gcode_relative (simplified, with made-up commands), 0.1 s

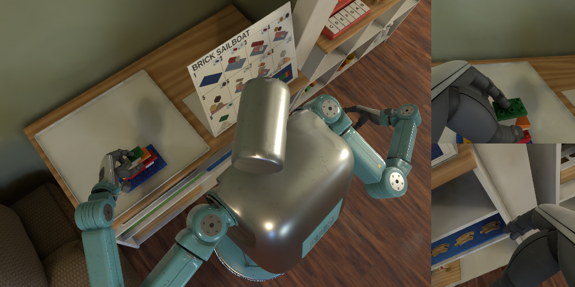R 77 -422 738, 26 79 -55, 76 -52 -40, 96, tips 15 -12 123, 21 106 124, 4 106 125. L 432 268 931, -8 -73 -68, -100 6 5, 17, tips 15 -24 125, 17 -69 126, 7 -43 74. Base. Camera 99 328 1823, 22 -29 -93, -69 -72 6

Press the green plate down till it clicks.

T2 G91 G1 X0.0 Y0.0 Z-2.2 A0.0 B0.0 C0.0 S17.3
